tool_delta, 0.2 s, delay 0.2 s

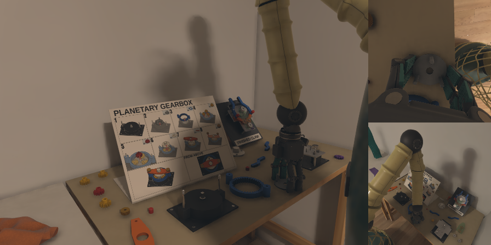R 324 417 775, 0 100 0, 21 0 -98, 74. Base. Camera 431, -1 26 97, 100 3 0

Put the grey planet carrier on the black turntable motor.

R499496480500500500490 B500500500
